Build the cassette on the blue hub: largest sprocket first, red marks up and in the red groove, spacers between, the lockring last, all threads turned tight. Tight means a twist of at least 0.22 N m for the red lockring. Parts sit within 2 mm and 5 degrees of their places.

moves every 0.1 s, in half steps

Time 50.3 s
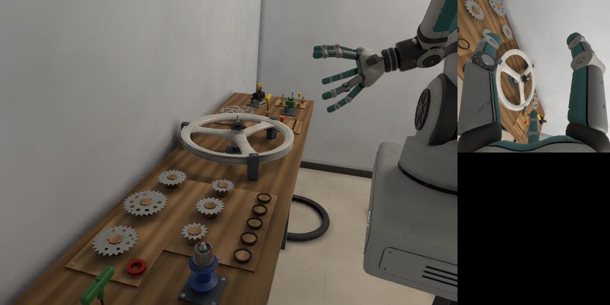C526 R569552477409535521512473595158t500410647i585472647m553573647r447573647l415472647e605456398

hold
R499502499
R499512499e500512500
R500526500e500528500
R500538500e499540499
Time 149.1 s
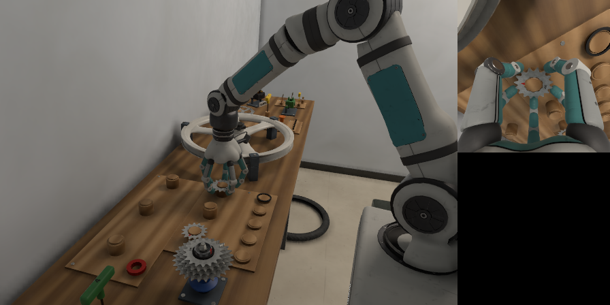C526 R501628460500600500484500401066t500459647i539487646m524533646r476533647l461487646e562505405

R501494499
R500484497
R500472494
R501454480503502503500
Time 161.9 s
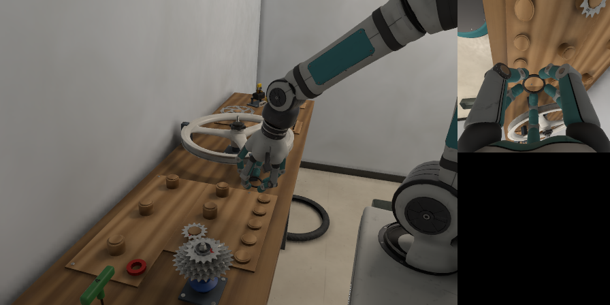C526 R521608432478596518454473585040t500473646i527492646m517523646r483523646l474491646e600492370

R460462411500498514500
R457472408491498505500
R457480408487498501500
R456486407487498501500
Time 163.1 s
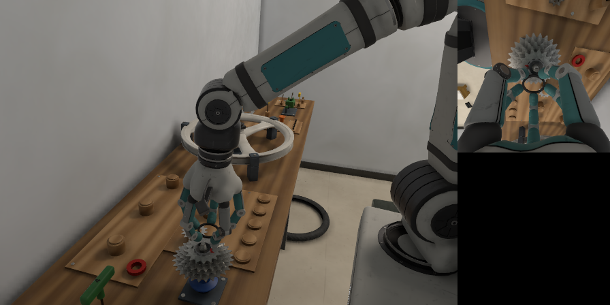C526 R495603376495600501451497587040t500473646i526491646m517522646r483523646l473491646e590492373

R482522467498500483500
R492522483t500503499i498501500l504500499
R499516496
R503508500
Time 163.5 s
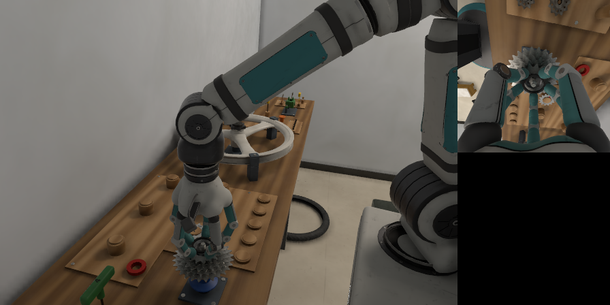C526 R493608373500600500451500587040t500473646i526491646m517522646r483523646l474491646e581493373

hold
hold
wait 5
R501500499
hold
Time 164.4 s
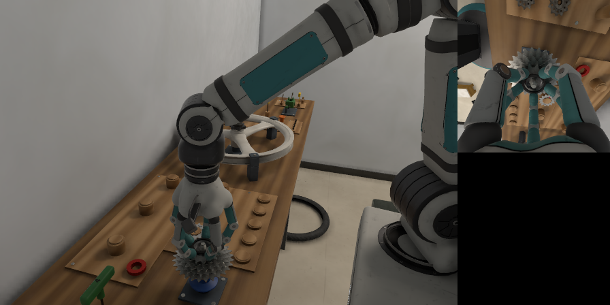C526 R493608372500600500451500587040t500473646i526491646m517522646r483523646l474491646e581493373

R503502500
Ri496501499m499499500r500498500
hold
hold
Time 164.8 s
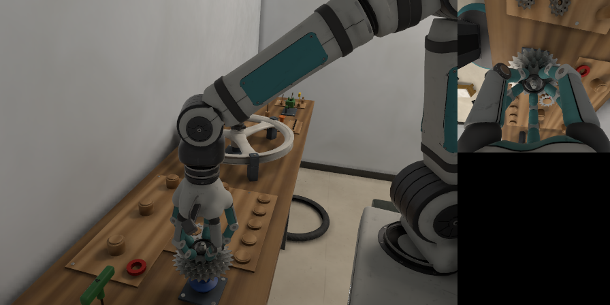C526 R493608372500600500451500587041t500473646i526492646m517523646r482523646l474491646e581493373

hold
R501500501500498500500t500502499i498500499r501498499l502500499
Rt500501500i499500500m500499500r500499500l501500500
Rt500499500i501500500m501500500r500501500l499500500
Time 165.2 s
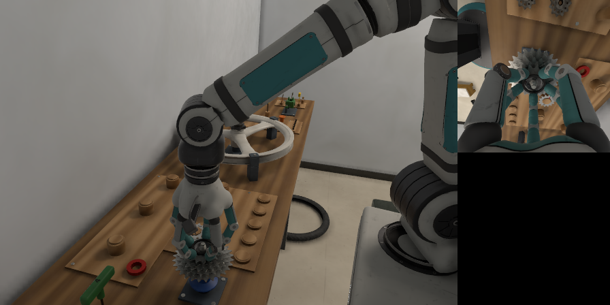C526 R493608372500600500450500587041t500473646i526492646m517523646r482523646l474491646e581493373

Rm501501500r499501500
Rt500499500i501499500r499501500l499500500
Rt500499500i502499500m501502500r499501500l499499500
Rt500498500r499501500l498499500
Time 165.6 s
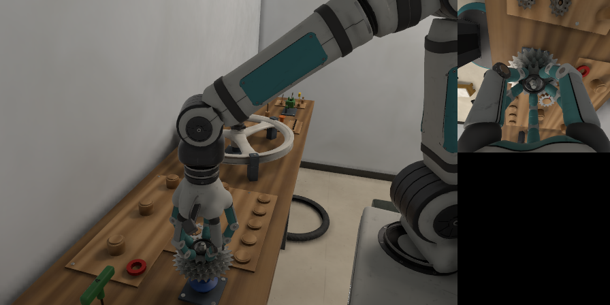C526 R493608372500600500450500587044t500472646i528491646m518525646r482524646l473491646e581493373

Ri502499500
Rl498499500
Rt500499500
Rt500499500
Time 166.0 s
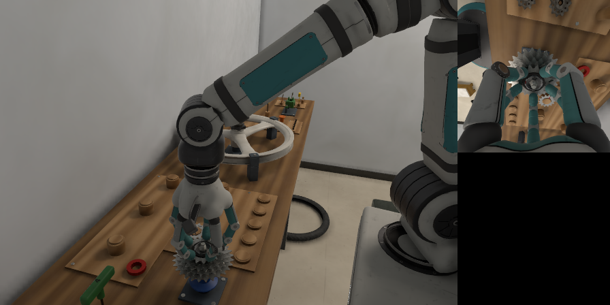C526 R493608372500600500450500587045t500470646i529491646m518525646r481524646l471490646e581493373

Rr499501500
Rm501501500
hold
R501490501t500495500i506498500m503505500r498504500l496499500
R503476503t500490500i510497500m505507500r496507500l491498500
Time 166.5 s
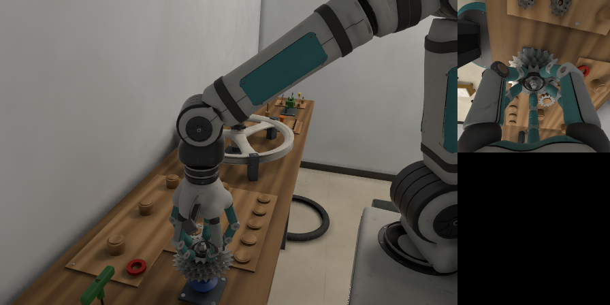C526 R493608372500600500450500587049t500469646i530490646m519527646r480526646l470490646e581493373

R500462514500502506500t500489500i511496500m506509500r494509500l489497500
R495456532500508514500t500491500i508497500m505507500r495508500l491497500
R492464552499522525500m503504500r497504500
R490482568499538540500
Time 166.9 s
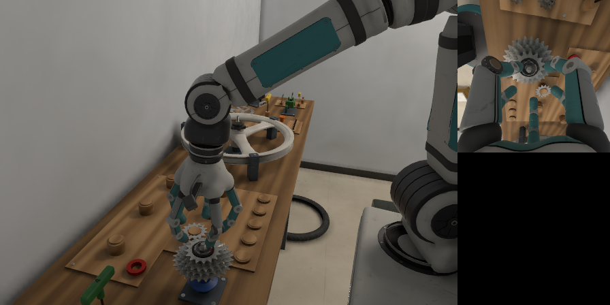C526 R492600378490600500457496590070t500457646i541486646m525535646r475535646l460487646e589492373

R491500575497552544500
R490514576495558538500
R485526572492562524500
R484538568488562508500
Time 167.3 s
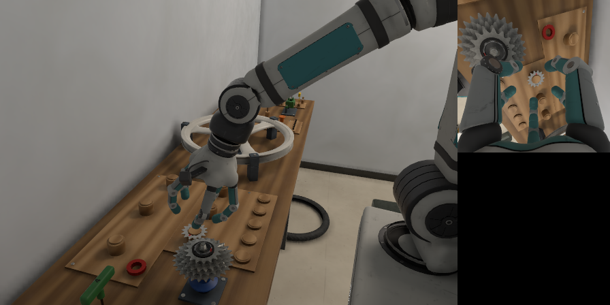C526 R488602394466594506499493600071t500456646i541486646m526535646r474535646l459486646e595492373

R486550560483562491500
R486558552478562471500
R488558542480554461500
R489556532484542460500
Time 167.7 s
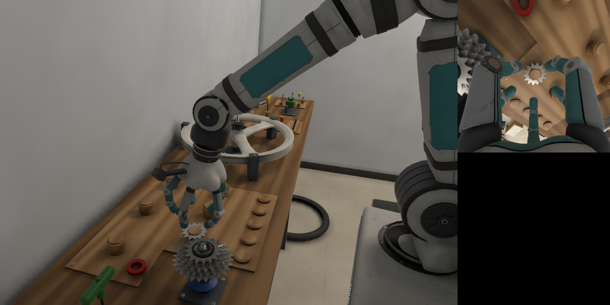C526 R486614405485599504541502591071t500456646i541486646m526535646r474535646l459486646e576494379

R495546518489526469500
R500534508
R503520503499502496500
R504508502
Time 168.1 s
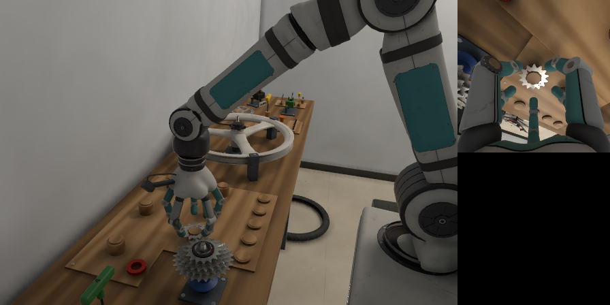C526 R485622407500600500552500586071t500456646i541486646m526535646r474535646l459486646e563499383

R501502501
hold
hold
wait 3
R504510502
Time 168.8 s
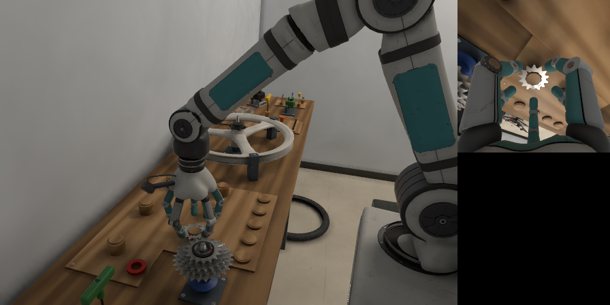C526 R485623407500600500552500586071t500456646i541486646m526535646r474535646l459486646e563499383

R504522502
R504526502
R503518500
R503508500
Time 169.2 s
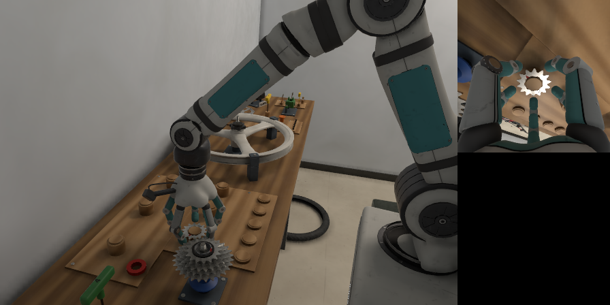C526 R485628407501600500552500586071t500456646i541486646m526535646r474535646l459486646e561500384

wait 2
Rt500501500i499501500m500499500r501499500l501501500
Rt500504500i496502500m498497500r503497500l504502500
hold
Rt500504500i496501500m498497500r502497500l504501500
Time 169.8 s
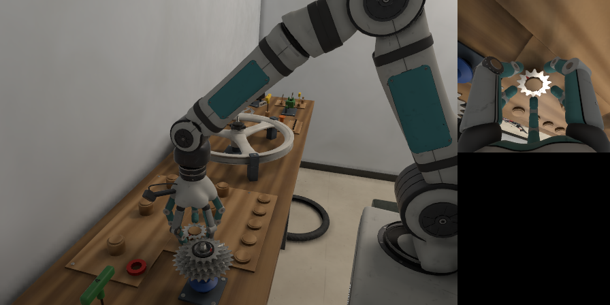C526 R485628407500600500552500586066t500459646i538488646m524533646r476533646l461488646e560500384

Rt500504500i496501500m498497500r502497500l504501500
Rt500504500i496501500m498497500r502497500l504501500
Rt500503500m498497500
Rt500501500m499499500
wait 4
R503496500
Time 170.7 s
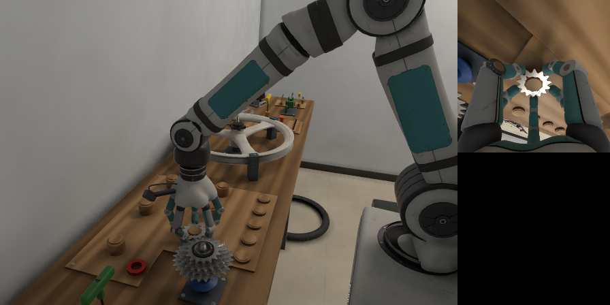C526 R485628407500600500552500586059t500463646i535489646m522530646r478530646l465489646e560500384

R503486500
R503476500
R503464497501498504500
R506456492503492509500
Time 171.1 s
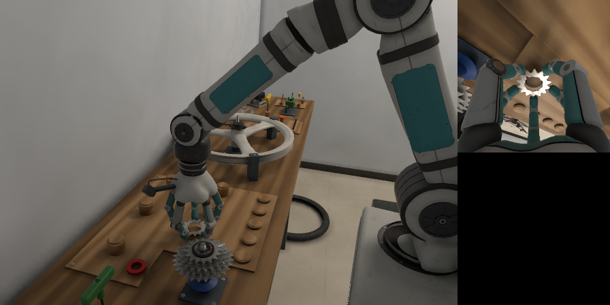C526 R485623407499600500551500586059t500463646i535489646m522530646r478530646l465489646e563499383

R507454487505480514500
R509456483508470520500
R510458479513456526500
R511458476516446529500
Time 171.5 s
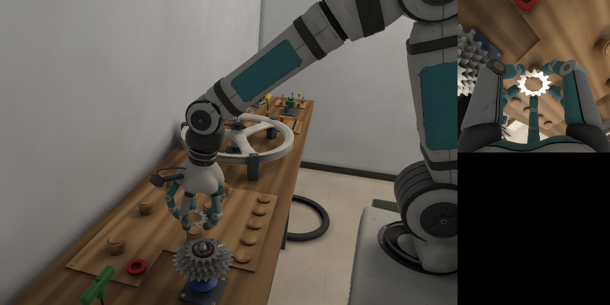C526 R486614404485599505532500595059t500463646i535489646m522530646r478530646l465489646e577494378

R512462472518440525500
R511466471519438520500
R511468468521438513500
R511470465520438506500
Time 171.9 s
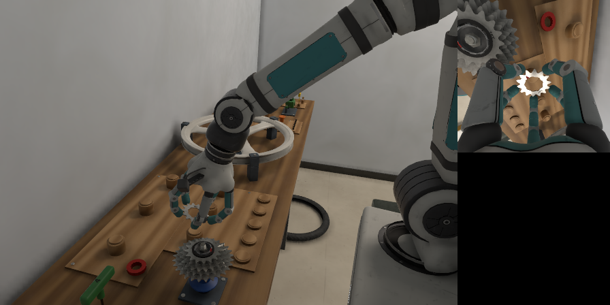C526 R488607397467594508488488599059t500463646i535489646m522530646r478530646l465489646e592492374

R511474462518436499500
R511478462517436495500
R509482461516438488500
R508486459513438482500
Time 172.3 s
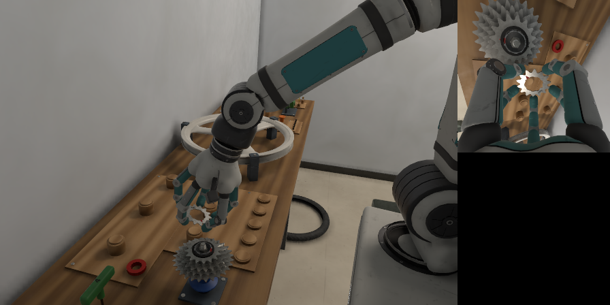C526 R490602389468595505445477580059t500463646i535489646m522530646r478530646l465489646e597492373

R508490456511436476500
R510494458509438472500
R510498458506444469500
R508506459502452470500
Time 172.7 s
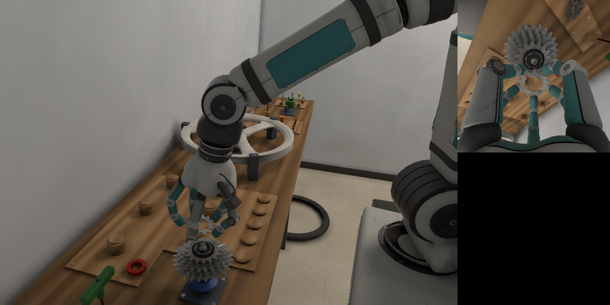C526 R492601379486599501412487546059t500463646i535489646m522530646r478530646l465489646e591492373

R507518463501466475500
R505526473499478482500
R505526485499488490500
R504522496
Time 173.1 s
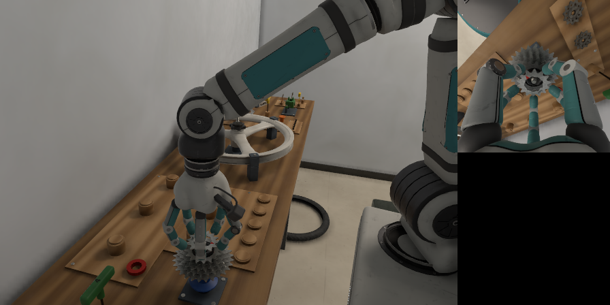C526 R493606373500600500404500528059t500463646i535489646m522531646r478530646l465489646e582493373

R503514500500500500500
hold
hold
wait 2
Rm500499499
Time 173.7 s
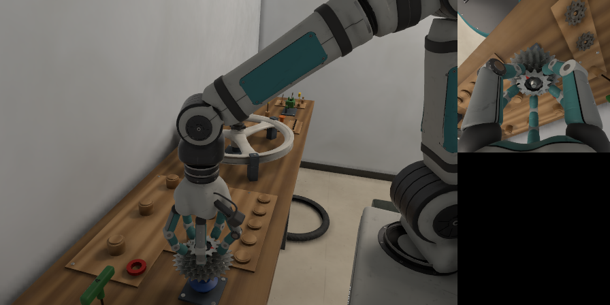C526 R493608373500600500404500528059t500463646i535489646m522530646r478530646l465489646e581493373

hold
Rm500499500
hold
hold
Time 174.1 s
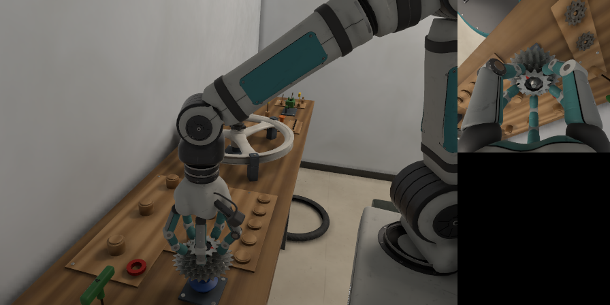C526 R493608373500600500404500528059t500463646i535489646m523530646r478530646l465489646e581493373

R503502500
hold
R503502500
hold
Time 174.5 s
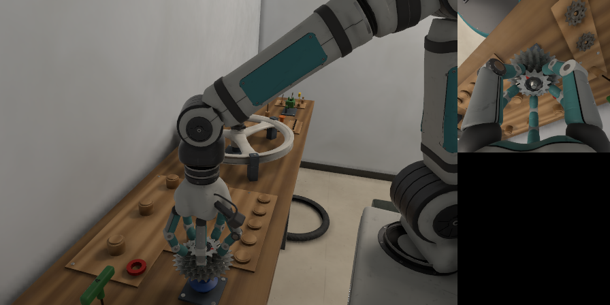C526 R493608373500600500404500528059t500463646i535489646m522530646r478530646l465489646e581493373

hold
hold
R501498501500498500500
Ri499500500r500499500l501500500
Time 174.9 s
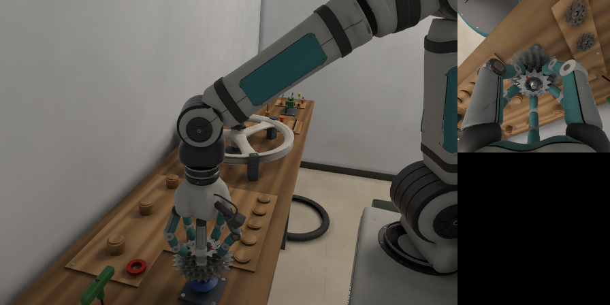C526 R493608373500600500404500528059t500463646i535489647m522530646r478530646l465489646e581493373

Rt500499500i501500500m500501500r500501500l499500500
hold
Rt500499500m501501500r499501500
Ri501500500
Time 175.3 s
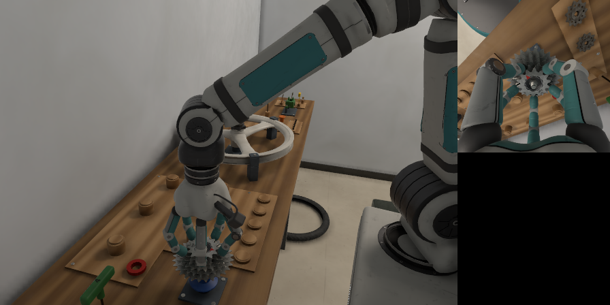C526 R493609373500600500404500527061t500462646i536488647m523531646r478531647l464489646e581493373

Rt500499500l499499500
hold
hold
R503498503500502500500l499500500
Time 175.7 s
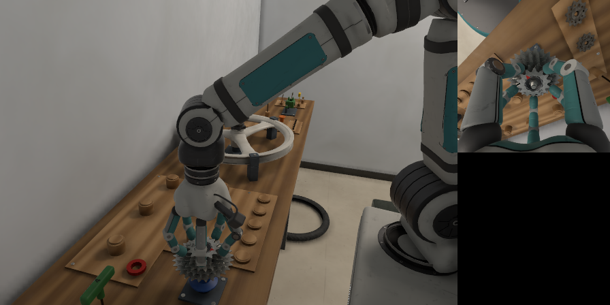C526 R493608373500600500404500528062t500461646i537488647m523531646r477531647l463488647e581493373

R504498504500504500500
hold
R503500503
hold
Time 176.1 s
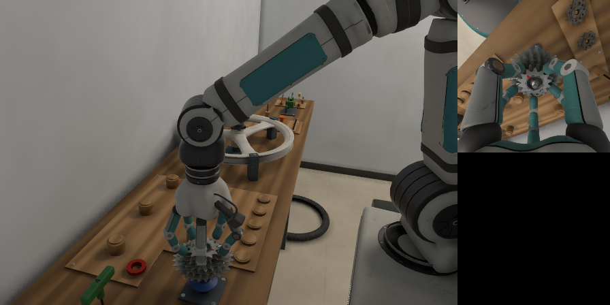C526 R494609373500600500404500529062t500461646i537488647m523531646r477531647l463488647e581493373

hold
R501498501
Ri500499500
hold
hold
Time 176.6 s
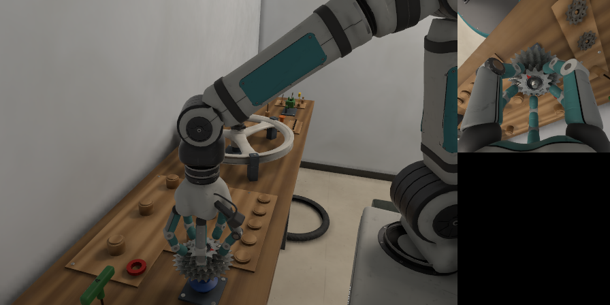C526 R494609373500600500404500529062t500461646i537488647m523531646r477531647l463488647e581493373

R501484501t500503500i497501500m498498500r502497500l503501500
R499468501t500502499i497501499r502498499l503501499
R489454505500496506500i497501499r502498499l503501499
R476450509500490514500t500501499i497501499m498498499r502498499l503501499
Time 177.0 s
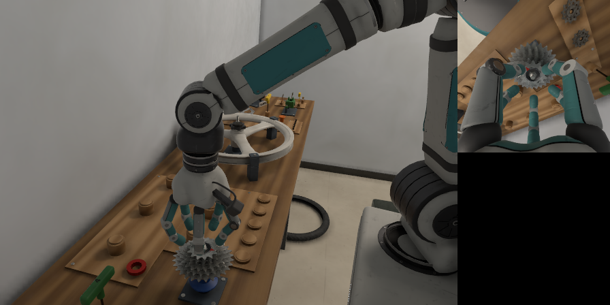C526 R491602374497600500404497527057t500463646i534488646m522530646r479529646l465489646e583493373

R463464513502476526500t500502501i499501501m499499500r501499501l502500501
R452484516506462536500t500500501i499501500m499498499r500499500l501500500
R447504517512450541500i499501500m499498500r500499500l501500500
R447516517517442541500t500501500i499500500m500500501r500500501l500500501
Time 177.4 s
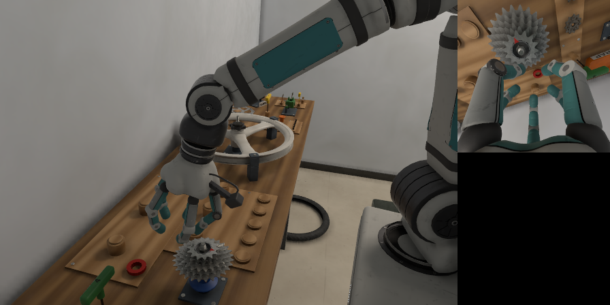C526 R480599377472596501404472497054t500464646i533489646m520528646r480528646l467489646e588492373

R447524517523438530500i498501500m499499500r501499500l502501500
R449530516526436519500t500501500i500500501m500500501r500500501l500500501
R449534516527438508500
R453538517526438498500l499500500
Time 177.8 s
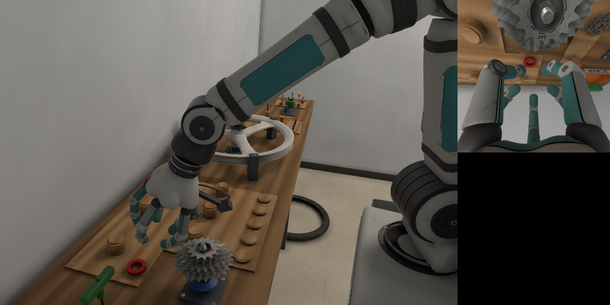C526 R469606380461592502420467450054t500465646i533490647m520528647r480528647l467489647e581493374

R454540516524438485500
R457544513521438472500
R460548510515440464500
R464550509510444458500
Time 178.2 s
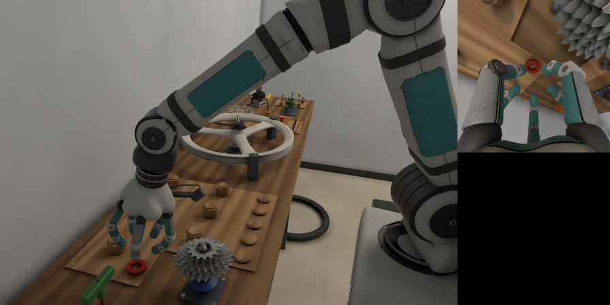C526 R460616382481598501447491416054t500465646i533489647m520528647r479528647l467489647e561499376

R473550509505456462500
R480548508501472472500
R490538504499486484500
R497526503
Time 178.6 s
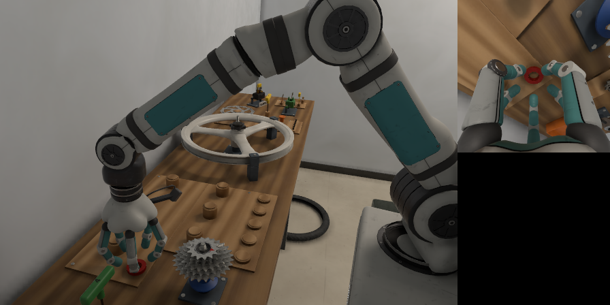C526 R456626383500600500462500407054t500465646i533489647m520528647r479528647l467489647e544509377

R501514501
R501504501500500500500
hold
hold
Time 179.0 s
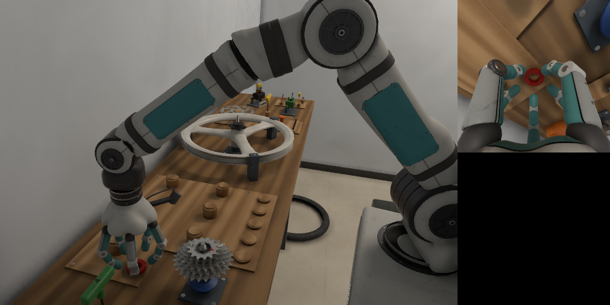C526 R456627384500600500463500407054t500465646i533489647m520528647r479528647l467489647e542510377

hold
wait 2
R503512500
R503524500
R503526500
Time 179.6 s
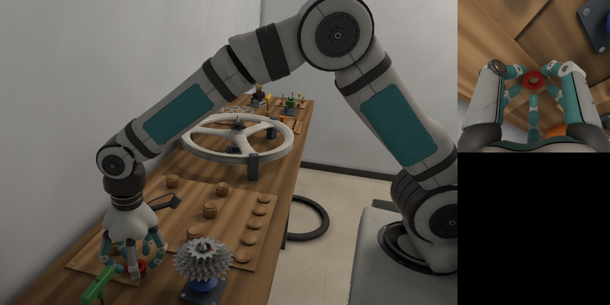C526 R456631383500600500462500407054t500465646i533489647m520528647r479528647l467489647e541511377

R501516499
R503508500
hold
R501498501
hold
Rt500501500i497501499m498498499r502498499l502500500
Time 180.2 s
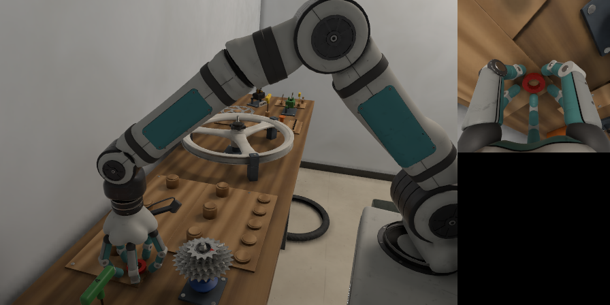C526 R456633383500600500462500407054t500465646i533489647m520528647r479528647l467489647e540512377

Rt500505500i494502499m496495499r504495499l505501500
Rm497495500
Rt500505500i495501500m497496500r503496500l505502500
Rt500505500i496501500m497496500r502497500l505502500
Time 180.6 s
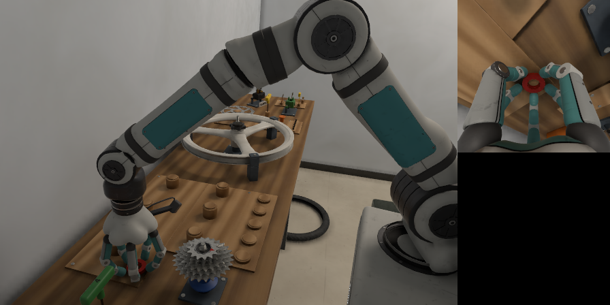C526 R456633383500600500462500407043t500470646i528491646m517523647r483524646l471490647e540512377

Rt500504500r502497500l504502500
Rt500502499i497501498m497496498r502497498l504501498
Rt500505498i492503497m495493496r505493497l508502496
Rt500505497i492503496m494492495r505493496l509503495
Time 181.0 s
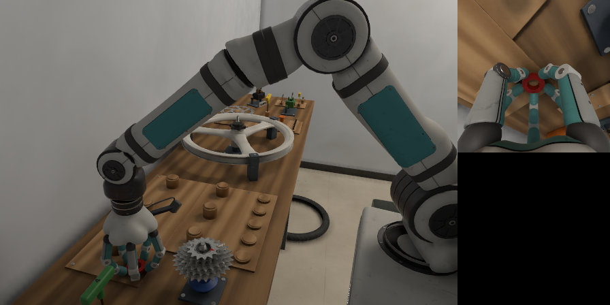C526 R456633383500600500462500407038t500472646i525492646m516521646r484521646l474491646e540512377

Rm495493497r504494497l508503497
hold
Ri493502497
R503494500
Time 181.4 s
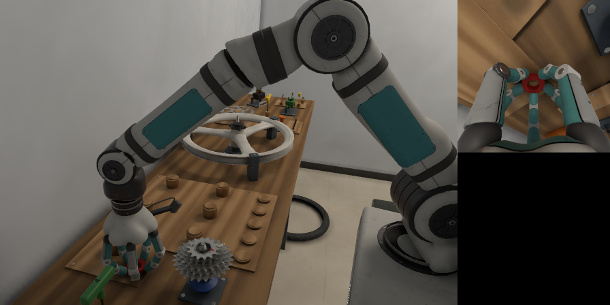C526 R456633383500600500462500407037t500473646i525492646m515521646r484521646l474492646e540512377

R503484500
R506470500
R510456499500496506500
R517446498503490511500
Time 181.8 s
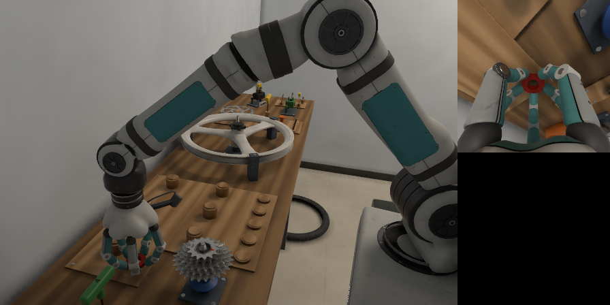C526 R457628383499600500463499407037t500473646i525492646m515521646r485521646l474492646e543509377

R524444496504478521500
R527444494506464530500
R533446494510448534500
R537450492517438536500l508502496
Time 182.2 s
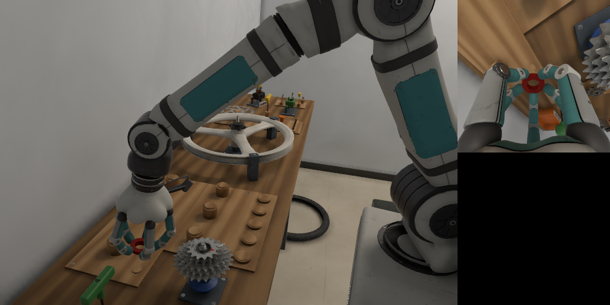C526 R461616382479598502488499401037t500473646i525492646m515521646r485521646l474492646e560499375

R540452490522434532500
R541454488523432525500
R543458490525432512500
R544462491527434502500
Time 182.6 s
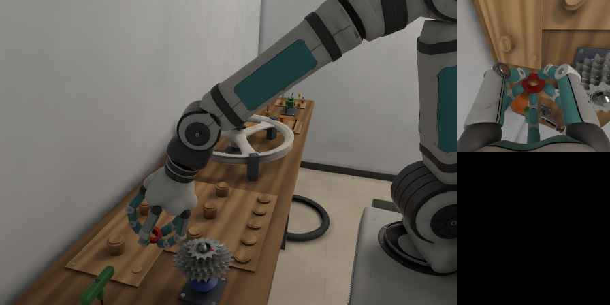C526 R469607379460592502536518408037t500473646i525492646m515521646r485521646l474492646e579493374

R547464488526434495500
R550468489524432488500
R551472487522432477500
R551480487519432468500
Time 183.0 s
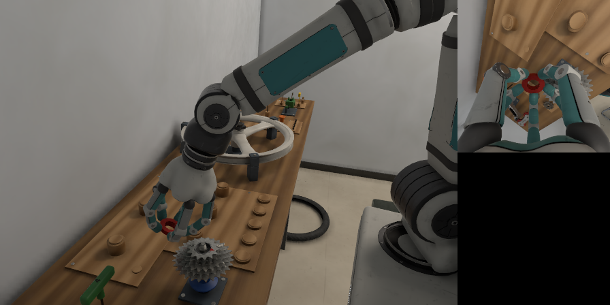C526 R480600377468595501576526440037t500473646i525492646m515521646r485521646l474492646e589492373

R550490486514436462500
R550500486509444461500
R544516488504458466500m496493496r505495497l508501497
R536530491501472475500
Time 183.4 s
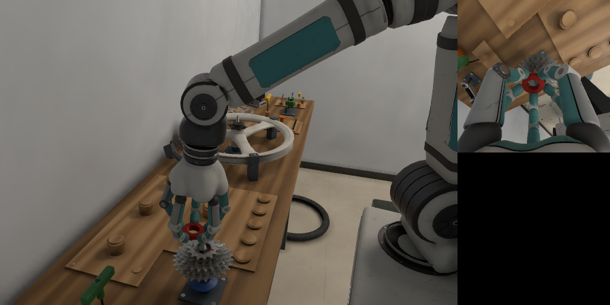C526 R490600373493600500597507478037t500473646i525492646m515521646r485521646l474491646e586492373

R523532495499486484500
R511526497
R506514500
R501506501
